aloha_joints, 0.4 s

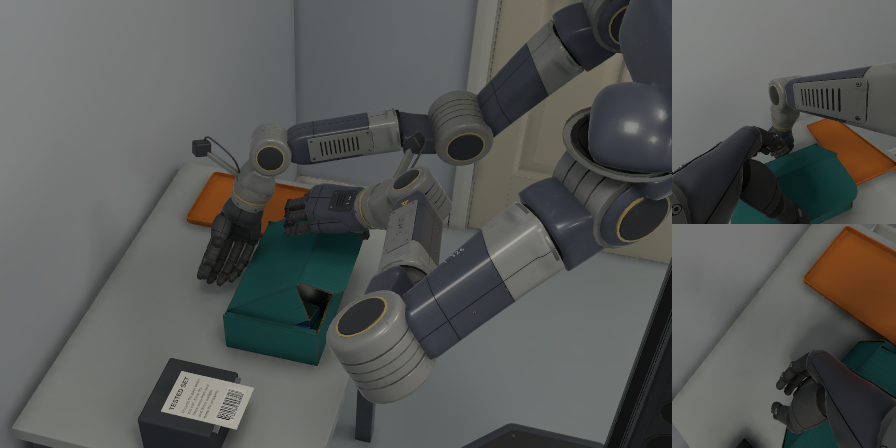R joints -14 48 -11 35 19 -58 102, 651 48 86, 18 81 -55, 29 -58 -76, 17, tips 15 31 124, 21 62 125, 4 63 125, -13 63 122, -27 65 110. L joints 38 65 -114 114 4 -61 110, 453 1 204, 18 -40 -90, -98 -2 -19, 96, tips 15 9 124, 21 -103 125, 4 -102 125, -13 -103 121, -28 -102 104. Torso joints 652. Base. Camera 184 1006 1121, 19 -72 -66, -96 -26 1
[0.658, 1.137, -1.986, 1.981, 0.075, -1.069, 1.920, 1.00, 0.015, 0.009, 0.124, 0.021, -0.103, 0.125, 0.004, -0.102, 0.125, -0.013, -0.103, 0.121, -0.028, -0.102, 0.104, -0.249, 0.834, -0.187, 0.605, 0.340, -1.016, 1.784, 0.18, 0.015, 0.031, 0.124, 0.021, 0.062, 0.125, 0.004, 0.063, 0.125, -0.013, 0.063, 0.122, -0.027, 0.065, 0.110, 0.652, 0.000, 0.000, 0.000]

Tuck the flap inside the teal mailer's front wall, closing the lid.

[0.661, 1.137, -1.986, 1.971, 0.084, -1.056, 1.918, 0.73, 0.015, -0.005, 0.124, 0.021, -0.091, 0.126, 0.004, -0.088, 0.125, -0.013, -0.089, 0.121, -0.028, -0.093, 0.108, -0.249, 0.834, -0.187, 0.604, 0.340, -1.015, 1.783, 0.18, 0.015, 0.031, 0.124, 0.021, 0.062, 0.125, 0.004, 0.062, 0.126, -0.013, 0.064, 0.121, -0.028, 0.065, 0.110, 0.652, 0.000, 0.000, 0.000]
